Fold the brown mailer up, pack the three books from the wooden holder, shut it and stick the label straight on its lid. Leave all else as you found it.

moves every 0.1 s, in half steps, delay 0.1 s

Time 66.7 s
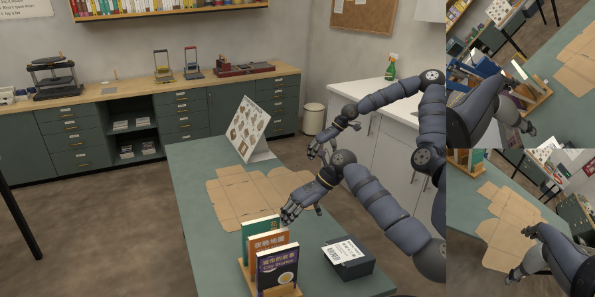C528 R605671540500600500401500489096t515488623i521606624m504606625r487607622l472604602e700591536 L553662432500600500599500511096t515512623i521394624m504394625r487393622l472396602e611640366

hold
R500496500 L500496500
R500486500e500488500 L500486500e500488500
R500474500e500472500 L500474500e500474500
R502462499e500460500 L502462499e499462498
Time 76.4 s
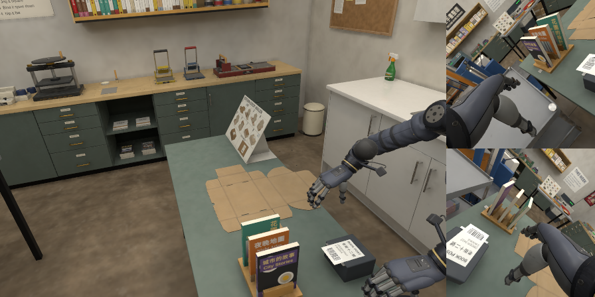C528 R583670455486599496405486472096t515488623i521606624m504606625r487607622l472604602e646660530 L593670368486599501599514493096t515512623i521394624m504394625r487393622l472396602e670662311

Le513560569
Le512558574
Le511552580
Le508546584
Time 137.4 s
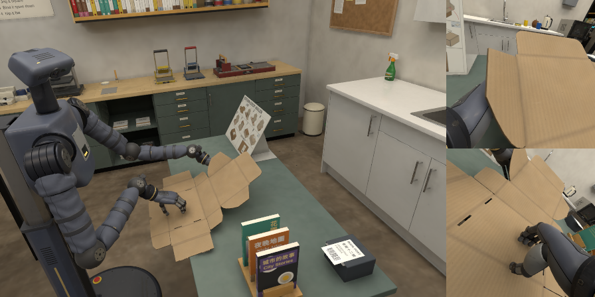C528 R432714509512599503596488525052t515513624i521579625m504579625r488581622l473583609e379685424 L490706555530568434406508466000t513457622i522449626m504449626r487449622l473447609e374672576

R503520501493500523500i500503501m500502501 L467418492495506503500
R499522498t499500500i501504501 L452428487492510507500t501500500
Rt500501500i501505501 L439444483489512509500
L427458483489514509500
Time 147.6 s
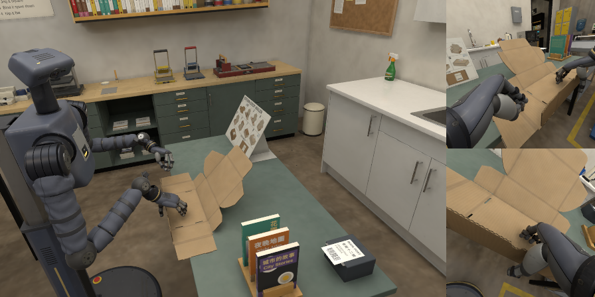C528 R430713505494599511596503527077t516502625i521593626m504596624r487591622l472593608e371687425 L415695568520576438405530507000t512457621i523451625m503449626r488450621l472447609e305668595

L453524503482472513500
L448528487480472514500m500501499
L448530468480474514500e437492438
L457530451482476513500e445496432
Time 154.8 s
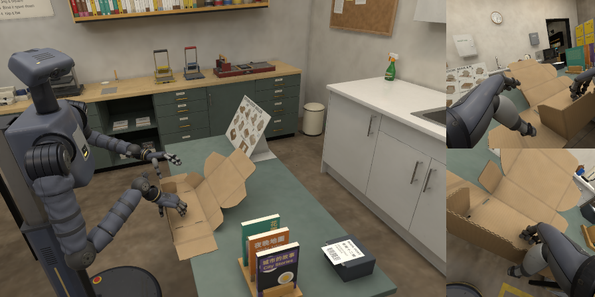C528 R430713505494599511596502527074t515503625i521591626m504593624r487588622l472590609e371686425 L420691559555569452420560495096t515512623i521395624m504393626r487393622l472396603e303655608

L440526536516522476500
L439534539512516474500
Rt500499500i500501500 L442548535504508472500
Rt500498500m500499502 L450564530498500469500
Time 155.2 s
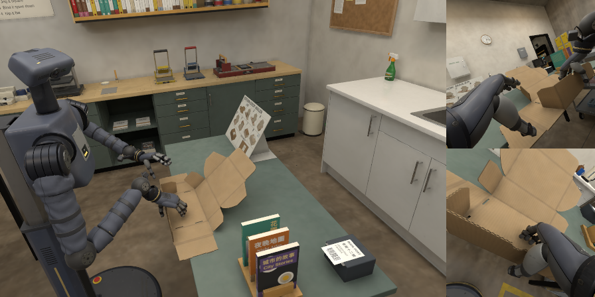C528 R430713505494599511596502527072t515505625i521590626m504593624r487588622l472590609e371686425 L407696567560564452433573515096t515512623i521394624m504393626r487393622l472396602e299643614

Rt500497500i500502500 L460578522495494468500
Rt500497500 L465580519495488468500
Rt500499500 L468578517498484469500
Rt500505500i500498500m500498502 L467576515500482469500
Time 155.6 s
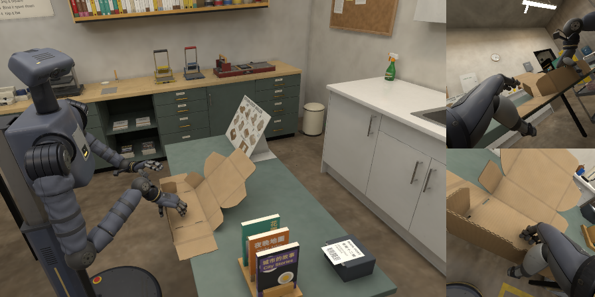C528 R430713505494599511596502527076t515501625i521592626m504593624r487588622l472590609e371687425 L397710573575547454452587511096t515512623i521394624m504393626r487393622l472396602e296655603

L469574514503482470500
L471574513507480473500
Rt500504500i500498500m501496502r500499500l500499500 L479558508506482480500
Rr500498500l500498500 L494528501
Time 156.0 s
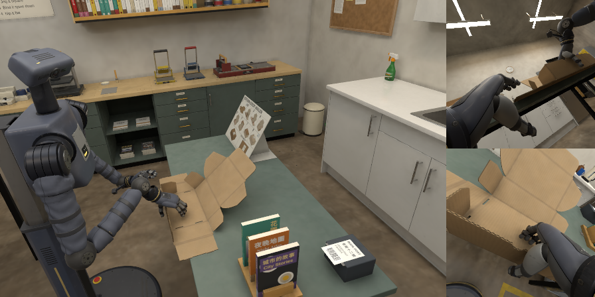C528 R430713505494599511596502527071t515505625i521590626m503593624r487588622l472590609e371686425 L390725577589530466471595508096t515512623i521394624m504393626r487393622l472396602e300670588

Rt501500500
Rt500498500i500501500
Rt500497500 L503502501
Rm500497502
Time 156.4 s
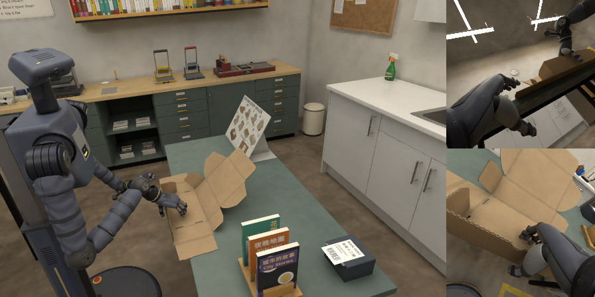C528 R430713505494599511596502527072t515504625i521590626m504593624r488586622l472588609e371686425 L389728577592526470475596509096t515512623i521394624m504393626r487393622l472396602e302673585

Rt500498500i500501500
hold
Rt500499500
Ri500501500
hold
hold
Rt500499500
hold
hold
hold
hold
hold
Rt500501500
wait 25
L504506500
L511534491499496498500
L525560483499494498500
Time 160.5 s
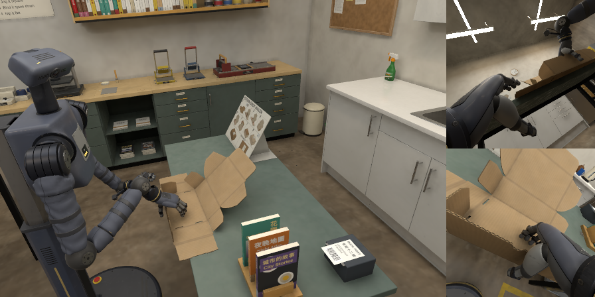C528 R430713505494599511596502527076t515501625i521591626m504593624r488586622l472588609e371687425 L389729577592527470475596509096t515512623i521394624m504393626r487393622l472396602e303674585

L558546479500496500500
L584512484
L574468491501506502500
L549436496501512502500t500500501i500501500m500501500r500501500
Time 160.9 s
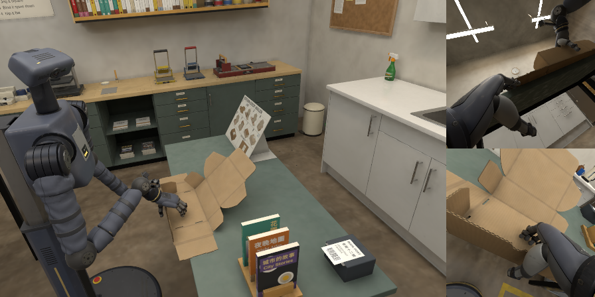C528 R430713505494599511596502527076t515501625i521591626m504593624r488586622l472588609e371686425 L400737574593525472476597508096t515512623i521394624m504393626r487393622l472396602e316681579

L525416499500520504500
L513410495501526506500t500499501i500501501m500503500r500502500l500501500
L511416491504530507500
L513428487505532509500t500497501i501500500m500503499r500503500l500502501
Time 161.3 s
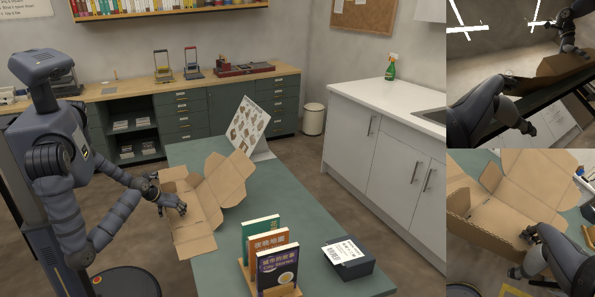C528 R430713505495599511596502527078t515500624i521591626m503594624r488586622l472588609e371686425 L406721572587528460474596512096t515512623i521398625m504395626r487394622l472396603e309673590

L517436485506534510500i501498500m500501500r500502500l501503502
Rt500502500 L519442481506534510500t500496501i500499499m500502500r500503500l500501501
L522448478508534509500t500494501i500498499l500501501
L522452475509532511500t500486503i500503501m500505500r500504500l500502501
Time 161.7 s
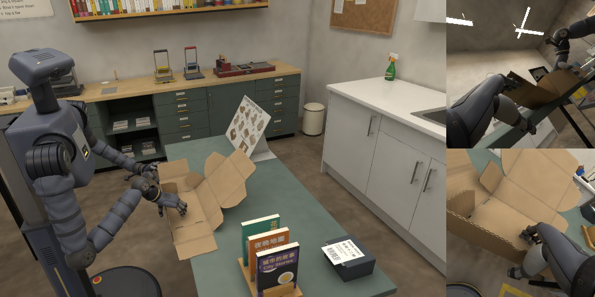C528 R430713505495599511596502527076t515501624i521591626m503594624r488586622l472588609e371686425 L409707568573537442472593523094t515509624i521401626m504398625r487397622l472399604e309663604

L524456474511532510500t500478503i500509502m500508500
L522460475511530510500t500479502i500510502m500507500r500502500
Rm501497501 L514474485506518506500t500487500
Lt500497499i500501499m500502500
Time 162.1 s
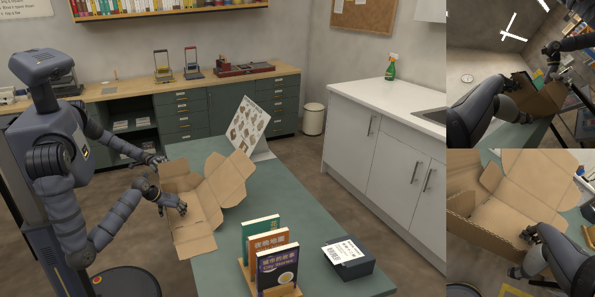C528 R430713505494599511596502527076t515501624i521591626m503593624r488586622l472588609e371687425 L412697562555546430472589537065t515488627i520410628m504405625r488401622l472401605e317655613

Lt500521497i501488497m500495500
Li501485496m500495500
Li501486496
Li501491497
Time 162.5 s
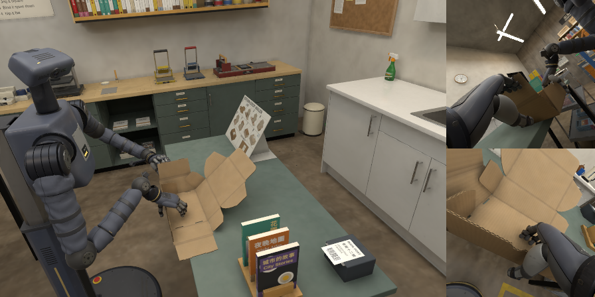C528 R430713505494599511596503527076t515501624i521591626m504594623r488586622l472588609e371687425 L413696561553547429472588538080t515499626i521404626m504403625r488401622l472401605e318655614

hold
L502500499i500497499
Li500499500
Li500501501
